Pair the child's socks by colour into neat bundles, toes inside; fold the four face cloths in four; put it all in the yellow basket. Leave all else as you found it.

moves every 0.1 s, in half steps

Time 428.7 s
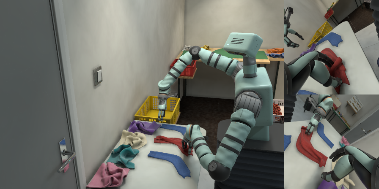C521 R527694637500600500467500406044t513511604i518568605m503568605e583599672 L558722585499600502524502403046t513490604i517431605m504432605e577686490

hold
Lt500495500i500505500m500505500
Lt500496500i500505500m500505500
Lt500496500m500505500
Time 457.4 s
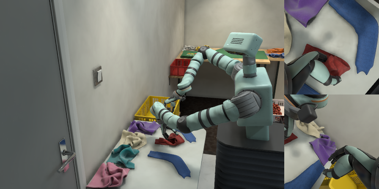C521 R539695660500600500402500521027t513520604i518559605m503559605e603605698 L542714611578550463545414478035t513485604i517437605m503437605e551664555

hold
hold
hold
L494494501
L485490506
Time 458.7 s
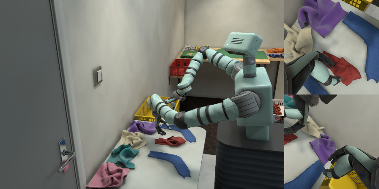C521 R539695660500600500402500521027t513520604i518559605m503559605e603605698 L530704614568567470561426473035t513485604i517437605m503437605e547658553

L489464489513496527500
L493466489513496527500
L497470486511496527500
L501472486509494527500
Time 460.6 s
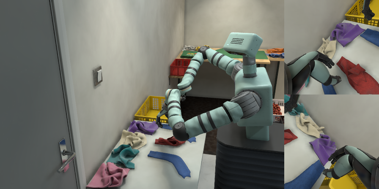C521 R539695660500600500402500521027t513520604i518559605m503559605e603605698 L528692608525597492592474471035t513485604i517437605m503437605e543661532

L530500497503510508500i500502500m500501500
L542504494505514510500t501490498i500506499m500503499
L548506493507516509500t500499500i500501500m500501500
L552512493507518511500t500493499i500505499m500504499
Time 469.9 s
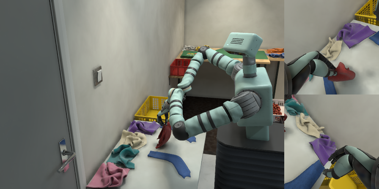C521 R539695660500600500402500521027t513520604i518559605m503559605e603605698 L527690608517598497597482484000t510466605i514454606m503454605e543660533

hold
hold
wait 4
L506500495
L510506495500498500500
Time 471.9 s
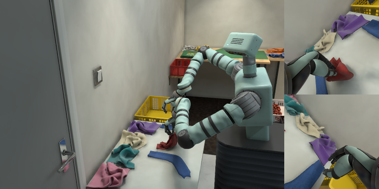C521 R539695660500600500402500521027t513520604i518559605m503559605e603605698 L538705605520598498597480487000t510466605i514454606m503454605e548670529

L512512495500500498500
L510508495
L506504497
hold
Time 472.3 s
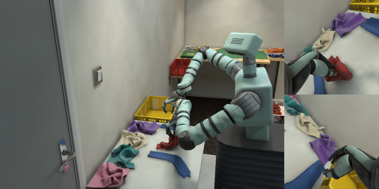C521 R539695660500600500402500521027t513520604i518559605m503559605e603605698 L539707604521598497597479487000t510466605i514454606m503454605e549671529

hold
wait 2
L496496498500500496500
L488496499499500492500
L482498502499502490500
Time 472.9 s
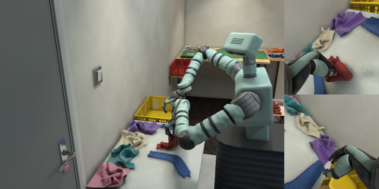C521 R539695660500600500402500521027t513520604i518559605m503559605e603605698 L538707604524597497596476487000t510466605i514454606m503454605e549671529

L478500502499502488500
L476500503499502486500
L474500503498504484500
L472502503498504484500
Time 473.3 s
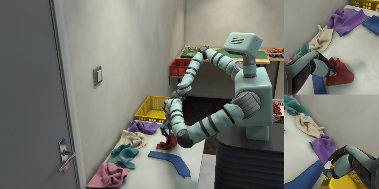C521 R539695660500600500402500521027t513520604i518559605m503559605e603605698 L533707605534594495593465485000t510466605i514454606m503454605e548669530

L472504503499502486500
L474508503499502486500
L474510503499504486500
L474512503497504488500
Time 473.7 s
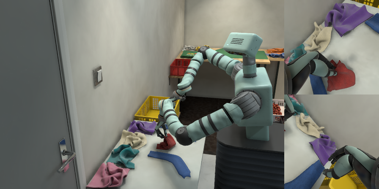C521 R539695660500600500402500521027t513520604i518559605m503559605e603605698 L527710606545589492587454484000t510466605i514454606m503454605e547668534

L476514503497502488500
L476516503499502486500
L478516502499502486500
L482516502499502488500
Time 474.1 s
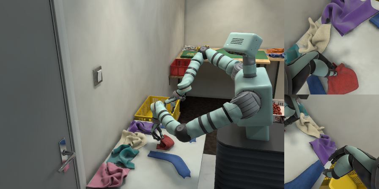C521 R539695660500600500402500521027t513520604i518559605m503559605e603605698 L521714607555583489581444483000t510466605i514454606m503454605e547666540

L484516502499502490500
L488512499497502492500
L494508499498502496500
L498504498500500498500
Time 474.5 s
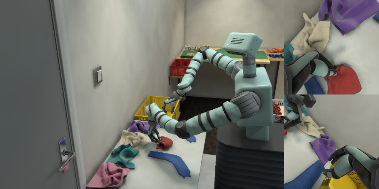C521 R539695660500600500402500521027t513520604i518559605m503559605e603605698 L518717607560579486577438483000t510466605i514454606m503454605e548665544

hold
hold
L500498500
L498498500
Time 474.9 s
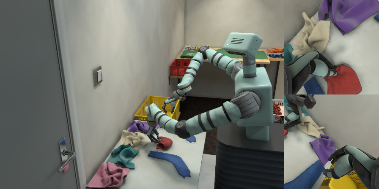C521 R539695660500600500402500521027t513520604i518559605m503559605e603605698 L518717607561578487577438483000t510466605i514454606m503454605e548665545

L496500500
L494500503
L492500503
L494500503
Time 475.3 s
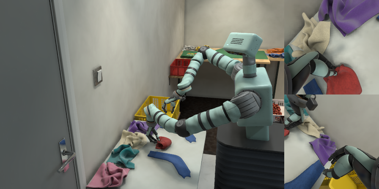C521 R539695660500600500402500521027t513520604i518559605m503559605e603605698 L516718608561578487577438483000t510466605i514454606m503454605e548664547

L496500500
L498500500
hold
hold
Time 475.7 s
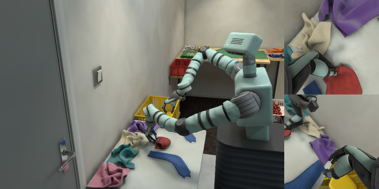C521 R539695660500600500402500521027t513520604i518559605m503559605e603605698 L515719609561578487577438483000t510466605i514454606m503454605e548664548

hold
L500496498t504478491i503514494m501505498
Lt503490495i503506497m500499499
L500494498t502504498i502495499m500493500
L500494498t500510499i499491500m500492501
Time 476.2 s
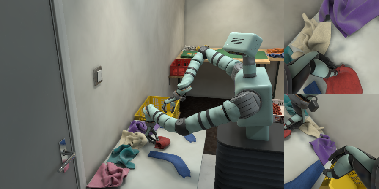C521 R539695660500600500402500521027t513520604i518559605m503559605e603605698 L515719609561579487577438483001t512467605i518454605m503452604e548663549

L500496498t501511500i500490501m500493501
L500496498t500508500i500494500
Lt500502500i500499500m500499500
hold
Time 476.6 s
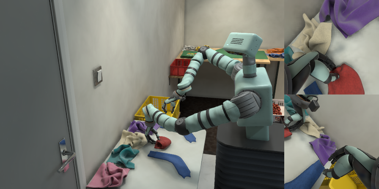C521 R539695660500600500402500521027t513520604i518559605m503559605e603605698 L514718609561578487577438483019t513476604i518445605m504445605e548663549

hold
L496490500
L488482501
L484476502
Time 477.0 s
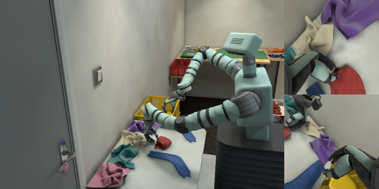C521 R539695660500600500402500521027t513520604i518559605m503559605e603605698 L512716610561578487577438483018t513476604i518446605m504445605e548662550

L484472502500502502500
L490466497503502506500
L499462492503504512500
L506458485504506516500
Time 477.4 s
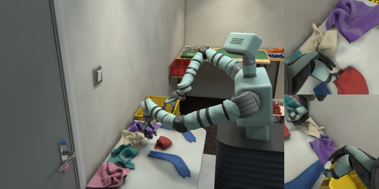C521 R539695660500600500402500521027t513520604i518559605m503559605e603605698 L510709609555583487580444480018t513476604i518446605m504445605e546659548

L510456481504506516500
L510456479506508515500
L512460477506508517500
L514464476506510517500
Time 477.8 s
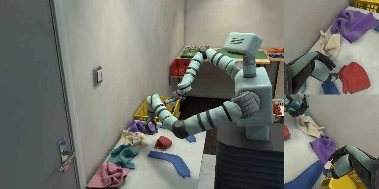C521 R539695660500600500402500521027t513520604i518559605m503559605e603605698 L512701605542590488586456473018t513476604i518446605m504445605e544661537

L514470478506512515500
L514472478505514514500
L516474476505516514500
L518478476508518515500
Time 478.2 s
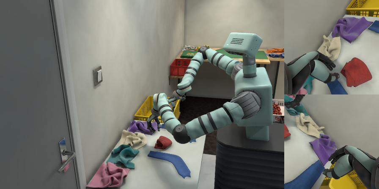C521 R539695660500600500402500521027t513520604i518559605m503559605e603605698 L514695600529595488587469461018t513476604i518446605m504445605e543662528

L518480476508518515500
L518482476505516514500
L518486478505514512500
L514490482505510510500
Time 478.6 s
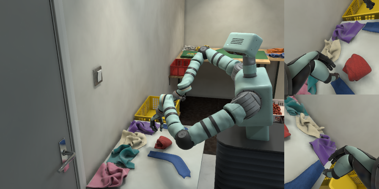C521 R539695660500600500402500521027t513520604i518559605m503559605e603605698 L518692595517598490584480450018t513476604i518446605m504445605e545664518

L511492487503508506500
hold
hold
L502496500500500500500
hold
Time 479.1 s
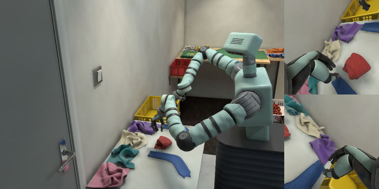C521 R539695660500600500402500521027t513520604i518559605m503559605e603605698 L518692594515598491583482447018t513476604i518446605m504445605e546665516

L504498496500502502500t500503500i500497500m500497500
L508498483502506502500t500504500i500496500m500496500
L513496468504510502500t500504500i500496500
L519498454504516504500
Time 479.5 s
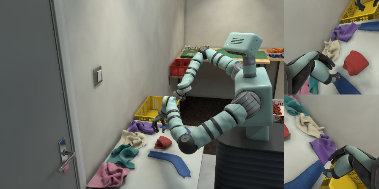C521 R539695660500600500402500521027t513520604i518559605m503559605e603605698 L520692590513599492580485442025t512480604i518442605m504442605e547665511

L526500441505520506500e531516434
L529502433505524506500
L531504430507526505500
L533508430507526505500
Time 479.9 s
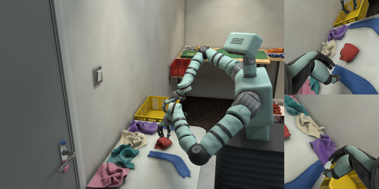C521 R539695660500600500402500521027t513520604i518559605m503559605e603605698 L526693575507600495568491427026t512480604i518441605m504441605e556668494

L533508430507526505500
L533510432507526505500
L533512434507528505500e567496431
L533512436505526506500e568494437
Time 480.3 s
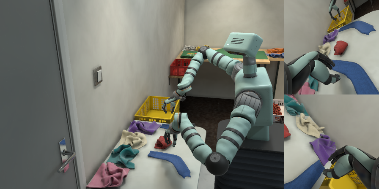C521 R539694660500600500402500521027t513520604i518559605m503559605e603605698 L533696560501600499551498414026t512480604i518441605m504441605e570667476

L534514438504524504500e564488443
L534522442502524502500
L532528444502522502500
L532536444502520500500
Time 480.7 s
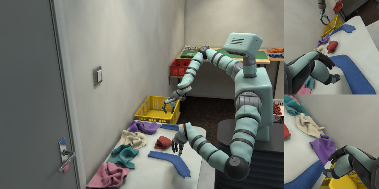C521 R539695660500600500402500521027t513520604i518559605m503559605e603606698 L540702547499600502536502407026t512480604i518441605m504441605e585664464

L535542446500520500500
L531544452500520500500
L528542461500518500500e545506489
L523534469500514500500
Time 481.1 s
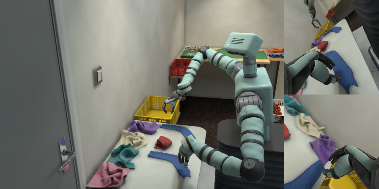C521 R539694659500600500402500521027t513520604i518559605m503559605e603606698 L547712537500600503522503402026t512480604i518441605m504441605e597663459

L518524478500510500500
L511512489
hold
L502498500
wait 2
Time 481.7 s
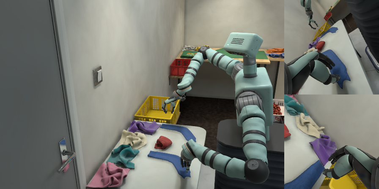C521 R539695659500600500402500521027t513520604i518559605m503559605e603606698 L548715535500600503519503402026t512480604i518441605m504441605e601664458

R502498496496502498500
R503500486490506497500e491500493
R503504472481510496500e489502493
R502506458469516493500e485506490
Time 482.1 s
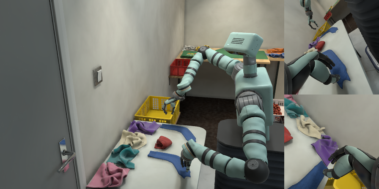C521 R539695656502600492403504525027t513520604i518559605m503559605e602606697 L548715535500600503519502402026t512480604i518441605m504441605e601664458

R500508442459522488500e481510488
R500506424450528483500e476512484
R498502410440534480500e474516483
R493490396429542477500e472518479
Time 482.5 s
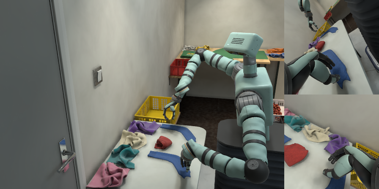C521 R539697638507589455413528540027t512520604i518559605m503559605e596608693 L548715535500600503519502402026t512480604i518441605m504441605e601664458

R488480385422550470500e469524477
R483468377414558463500e467528473
R475456376407564458500e467526469
R463444379402568450500e464532464
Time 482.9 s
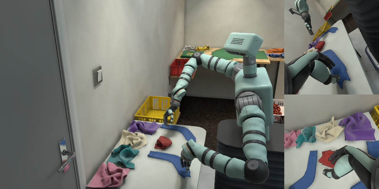C521 R533689609495542409446575538027t512520604i518559605m503559605e589613687 L548715534500600503519502402026t512480604i518441605m504441605e601664458

R452434386397572440500e466538463
R441428400393576435500
R431428419388580429500
R425434442385580424500e471544457
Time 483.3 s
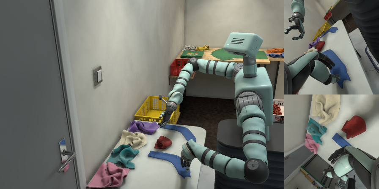C521 R518672587445481419499597478027t512520604i518559605m503559605e581621678 L548715534500600503519502402026t512480604i518441605m504441605e601664458

R424448462383578420500e473544453
R425468480383578418500e477546450
R433490495385578418500e480546448
R444512506385578422500e482544446
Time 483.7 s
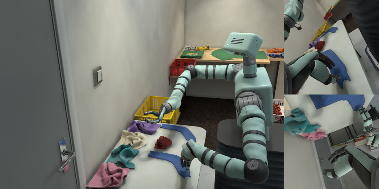C521 R499666583401489488508536407027t512520604i518559605m503559605e576630667 L548715534500600503519502402026t512480604i518441605m504441605e601664458

R457530511390578425500e484542441
R473546511396578429500e490540447
R491556509404578434500e492538445
R503560506411580439500e494534442
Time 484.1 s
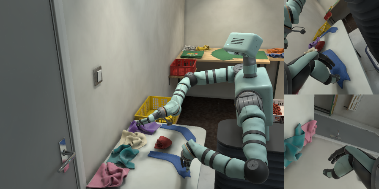C521 R492678587420552529450469419027t512520604i518559605m503559605e573639655 L548715534500600503519502402026t512480604i518441605m504441605e601664458

R510558501418580444500e496528440
R520552496428576451500e498522442
R529548491439572456500e500518446
R535544488450564461500e503516449
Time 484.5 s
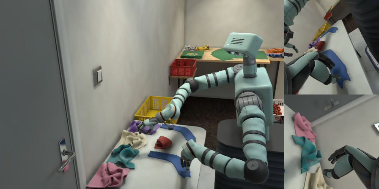C521 R497692586465591522407468483027t512520604i518559605m503559605e573644643 L548715534500600503519502402026t512480604i518441605m504441605e601664458

R537536488460556466500e503514455
R535528488469548471500e502510462
R531524487477538476500e503510468
R525516489484528484500e503506476
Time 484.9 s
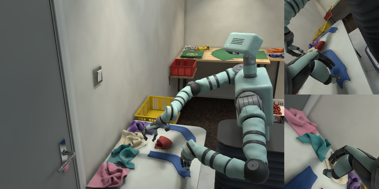C521 R505700582492600505404491525027t512520604i518559605m503559605e573647636 L548715534500600503519503402026t512480604i518441605m504441605e601664458

R519508494491518489500
R512500499495508494500
hold
hold
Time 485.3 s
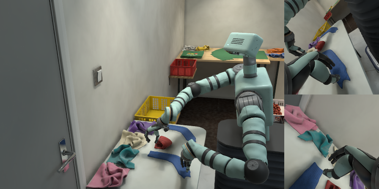C521 R508702581498600501406497533027t512520604i518559605m503559605e574647634 L548715534500600503519503402026t512480604i518441605m504441605e601664458

hold
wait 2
R504496504
hold
hold
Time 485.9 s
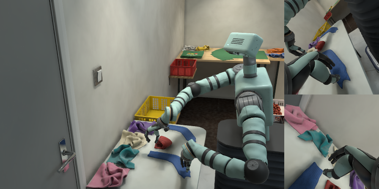C521 R508702581497600501406497533027t512520604i518559605m503559605e574647635 L548715534500600503519503402026t512480604i518441605m504441605e601664458

hold
R502504502
R504514502
R504522504 L500498504
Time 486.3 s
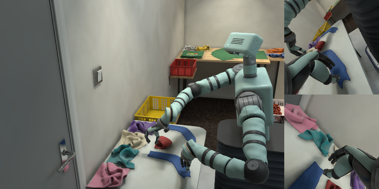C521 R508704581498600501406498533027t512520604i518559605m503559605e574648634 L548715534500600503519503402026t512480604i518441605m504441605e601664458

R504526504 L501500506
R504530502 L502502504
R504534502e503506488 L502502504
R504536502e501498486 L502504504
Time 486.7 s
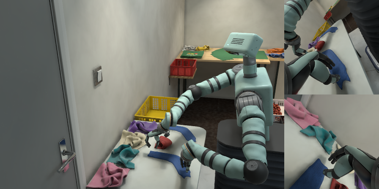C521 R509712581498600501406497533027t512520604i518559605m503559605e575651633 L548716535500600503519503402026t512480604i518441605m504441605e600665459

R502534502e504506483 L502508502
R504532502e506514483 L502514502
R504528502 L502520502
R502522502 L502520502
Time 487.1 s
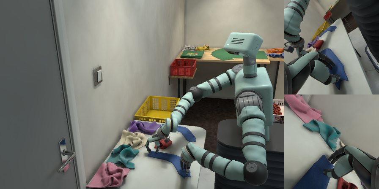C521 R509720581498600501406497533027t512520604i518559605m503559605e576653630 L548719535500600503519503402026t512480604i518441605m504441605e601667460

R502514502 L502516502
R504506502 L502508500
hold
R502500502
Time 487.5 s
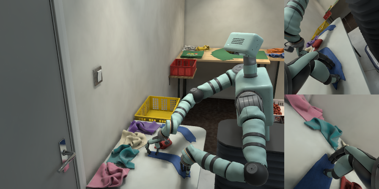C521 R509722581497600501406497533026t513520604i518559605m503559605e577654629 L548722535500600503519503402026t512480604i518441605m504441605e602669461

hold
Rt500502500i500498500m500498500 Lt500498500i500503500m500503500
R504500502t500504500i500496500m500496500 L500500504t500496500i500505500m500505500
R506500499m500496500 L501500506i500505500m500505500
R506500499t500504500i500496500m500496500 L501500506t500496500i500506500m500505500
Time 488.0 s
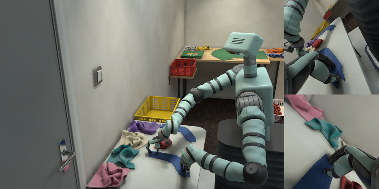C521 R509722581498600501406497533020t512523604i518556605m503555605e577654629 L548722536500600502519502402018t512477604i518446605m504446605e601669461

R508500501t500504500i500496500m500496500 L501500506t500497500i500506500m500505500
R508500501i500496500m500496500 L501500506t500497500i500506500m500505500
R508500499t500503500i500496500m500496500 L501500508t500497500i500506500m500505500
R508500499t500503500i500496500m500496500 L501500508t500496500i500506499m500505500
